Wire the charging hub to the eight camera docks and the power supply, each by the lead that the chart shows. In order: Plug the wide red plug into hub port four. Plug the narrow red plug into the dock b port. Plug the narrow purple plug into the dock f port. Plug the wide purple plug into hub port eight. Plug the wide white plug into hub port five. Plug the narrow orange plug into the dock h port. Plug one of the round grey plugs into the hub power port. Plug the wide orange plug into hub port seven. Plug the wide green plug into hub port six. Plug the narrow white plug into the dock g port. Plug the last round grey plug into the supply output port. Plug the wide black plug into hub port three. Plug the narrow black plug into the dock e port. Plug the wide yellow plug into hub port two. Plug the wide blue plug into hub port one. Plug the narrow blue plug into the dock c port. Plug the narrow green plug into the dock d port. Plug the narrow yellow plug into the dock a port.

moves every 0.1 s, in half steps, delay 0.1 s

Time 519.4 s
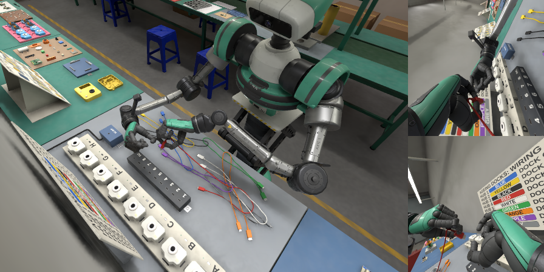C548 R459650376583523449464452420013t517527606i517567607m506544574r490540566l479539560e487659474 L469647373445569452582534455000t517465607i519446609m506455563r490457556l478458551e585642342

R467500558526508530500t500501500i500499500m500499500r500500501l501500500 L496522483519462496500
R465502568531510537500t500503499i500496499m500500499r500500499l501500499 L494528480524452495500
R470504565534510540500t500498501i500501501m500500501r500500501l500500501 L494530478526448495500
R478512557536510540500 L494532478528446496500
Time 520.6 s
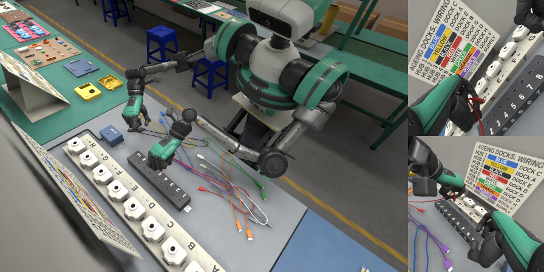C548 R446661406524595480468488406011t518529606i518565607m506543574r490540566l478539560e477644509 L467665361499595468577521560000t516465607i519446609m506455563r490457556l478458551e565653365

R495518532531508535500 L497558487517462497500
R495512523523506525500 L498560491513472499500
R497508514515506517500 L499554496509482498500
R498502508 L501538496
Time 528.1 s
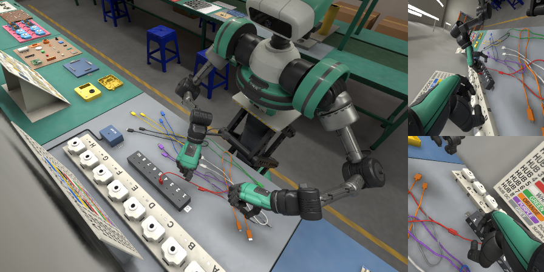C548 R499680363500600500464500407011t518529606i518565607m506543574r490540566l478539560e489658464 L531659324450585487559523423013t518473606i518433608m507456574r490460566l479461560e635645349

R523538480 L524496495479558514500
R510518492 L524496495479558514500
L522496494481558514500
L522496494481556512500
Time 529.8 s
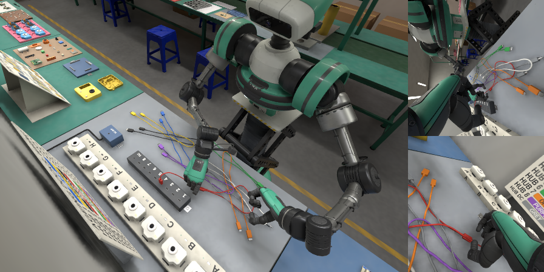C548 R503691359499600500466500406011t518529606i518565607m506543574r490540566l478539560e492659464 L539657323433573511487502401013t518473606i518433608m507456574r490460566l479461560e627641343

R500526500500498500500
R500518500
R502514500
hold
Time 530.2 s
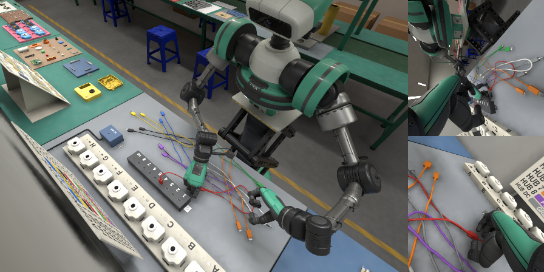C548 R503698359500600500467500405011t518529606i518565607m506543574r490540566l478539560e493661465 L539657323433573511487502401013t518473606i518433608m507456574r490460566l479461560e627641343

hold
Rt500502500i500498501
Rt500505500i500496501
hold
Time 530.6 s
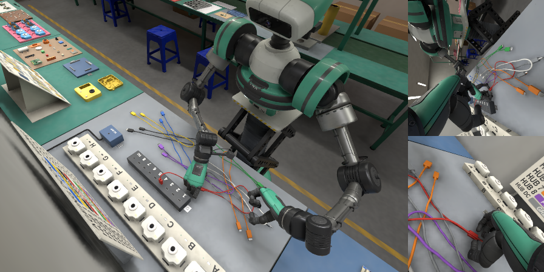C548 R503698359500600499467499405009t518529606i518565607m506543574r490540566l478539560e493661465 L539657323433573511487502401013t518473606i518433608m507456574r490460566l479461560e627641343

Ri500496501
Ri500496501
Rt500501500i501496500
Rt500502500i501496500
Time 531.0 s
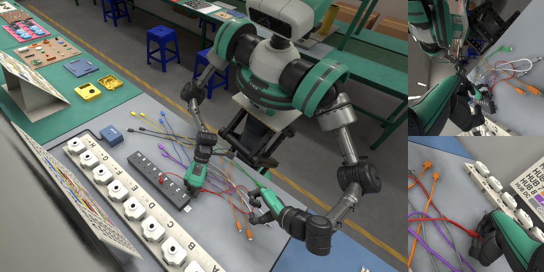C548 R503698359500600499467499405003t518534606i518561607m506543574r490540566l478539560e493661465 L539657323433573511487502401013t518473606i518433608m507456574r490460566l479461560e627641343

Rt500500501i500500501
Rt500501499i500498499
Rt500503498i500495498m500500497r500500497l500500497
Rt501505497i501494497l501500497
R500506502i501494498m500500497r500500497
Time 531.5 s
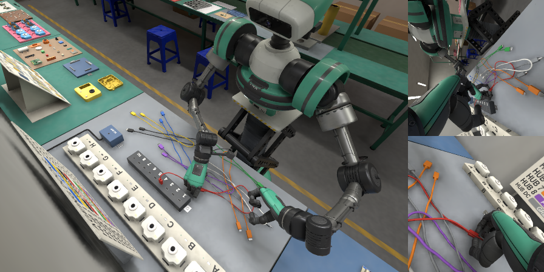C548 R503698359500600499467499405002t517535606i518559607m506543572r490540564l478539558e493661465 L539657323433573511487502401013t518473606i518433608m507456574r490460566l479461560e627641343

Rm500500497r500500497l501501498
Rm500500497l501500498
Rm500500497r500500497l500500498
Rm500500497r500500497l500500498
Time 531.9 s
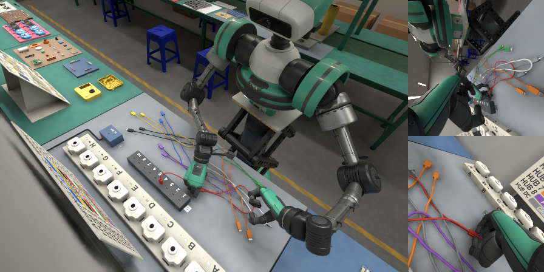C548 R503698359500600499467499405002t518535605i518559607m506543568r490540561l479540555e493661465 L539657323433573511487502401013t518473606i518433608m507456574r490460566l479461560e627641343

R502502502t501509496i502491496m500500497l500500498 L495498505
R502498502t501515492i503485492r500501498l500501498 L491498512
R501482504501500496500t501517491i503484491m500501498 L479496530
R499460506500498492500t502518490i503483490m500501498l500501499 L462496551
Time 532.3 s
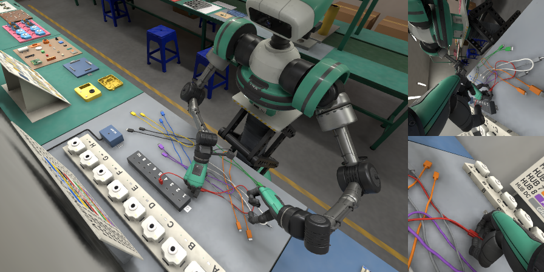C548 R503698359500600500467500405001t518535606i519559607m506543565r490540558l479540553e493661465 L538656324433573511487502401013t518473606i518433608m507456574r490460566l479461560e627641343

R496442511496496481500r499501499l500501499 L445492574
R494436519493494468500m500501499 L436490591
R494444529491492457500r500501499 L432490600
R492456535490490451500e479496549 L429490603
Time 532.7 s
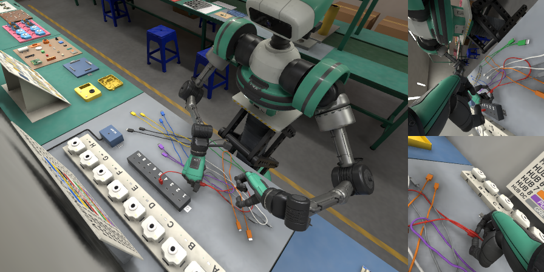C548 R503687362516599497470501405002t518535606i518559608m506545563r490541557l478542552e489660469 L527655340433574511487502401013t518473606i518433608m507456574r490460566l479461560e622646344

R494468538488488448500 L430488600
R494474538488490450500t502518489i504482489r499501499 L432488596
R494476538488490450500 L433490594
R494476540488490448500 L432490596
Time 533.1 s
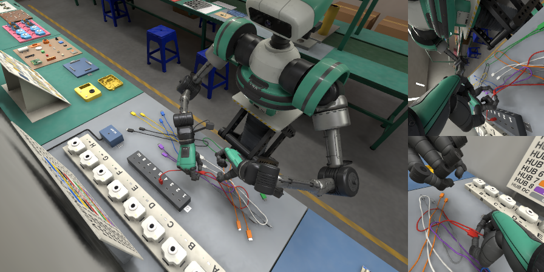C548 R503680368544589492477503403002t518535606i518559608m506545563r490542556l478542551e487660477 L515653357433574511487502401013t518473606i518433608m507456574r490460566l479461560e614649345

R492476539488490448500 L438496591
R492480537490490451500 L449506577
R496482530490492459500 L468520553
R499486522494494472500 L488534528
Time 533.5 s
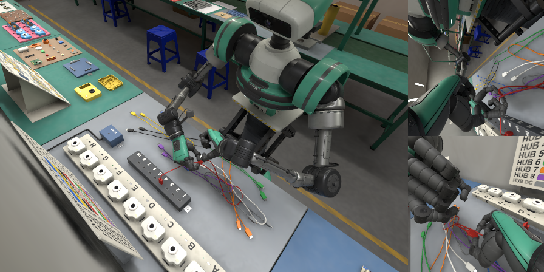C548 R502674376574566490486501401002t518535606i518558608m506545563r489542556l478542551e490662485 L502653377433573511486502401013t518473606i518433608m507456574r490460566l479461560e601653348

R501492513496496483500 L500538510
L505530503
L504516499
hold
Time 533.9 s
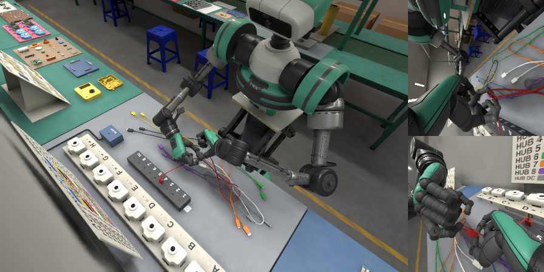C548 R503673378581558490488500401002t518535606i518558608m506545563r489542556l478542551e491663486 L501659379433573511486502401013t518473606i518433608m507456574r490460566l479461560e603655350

L500502500
hold
hold
hold
